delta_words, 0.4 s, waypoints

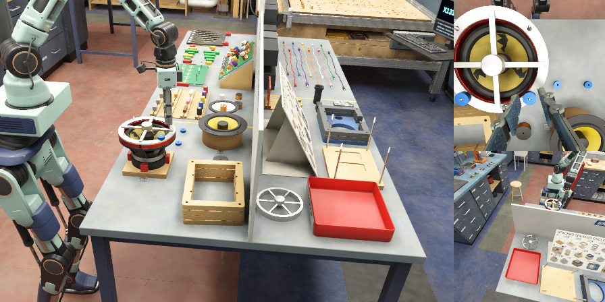R -173 659 1285, 1 100 1, -19 -1 98, 36. Base. Camera 831, 2 53 85, 100 -4 0

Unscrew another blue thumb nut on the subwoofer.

R down 2 tipaway 0 close 19 B500500500
